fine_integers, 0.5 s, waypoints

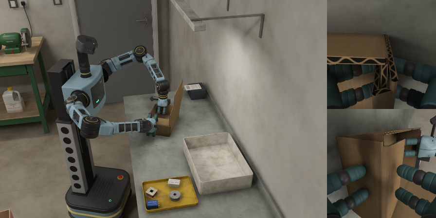R 484 -66 69, 6 85 -52, 3 52 85, 36, tips 19 -26 111, 19 26 110, -19 26 111, -19 -26 111. L 496 151 2, 0 -2 -100, 6 100 -2, 5, tips 19 12 107, 19 -9 106, -19 -10 105, -19 11 105. Base. Camera 903 -1667 1222, -18 83 -53, 98 20 -2
48434,-6615,6876,842,27095,15138,3641,1858,-2645,11084,1857,2616,11049,-1857,2641,11080,-1857,-2641,11078,49596,15110,201,-951,-31396,342,534,1856,1238,10650,1857,-916,10550,-1857,-992,10473,-1857,1148,10536,0,0,0

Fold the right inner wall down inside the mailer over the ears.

48477,-5956,5900,902,28436,12623,3591,1858,-2658,11090,1857,2633,11058,-1857,2651,11041,-1857,-2634,11101,49454,15272,-626,-861,-31390,434,178,1856,1111,10603,1857,-728,10463,-1857,-845,10434,-1857,902,10473,48,-8,0
